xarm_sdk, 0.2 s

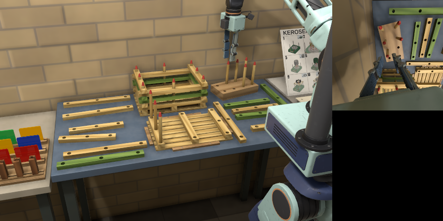R 667 42 176, 1 0 -100, -97 -26 0, 34. Base. Camera -641 627 726, 84 -19 -51, -22 -97 -1
arm.set_servo_cartesian([666.9, 42.0, 176.3, -179.7, -0.2, -74.9])
arm.set_gripper_position(208)
base.move(0.0, 0.0, 0.0)

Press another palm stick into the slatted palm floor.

arm.set_servo_cartesian([667.9, 44.0, 149.3, -180.2, -0.1, -74.9])
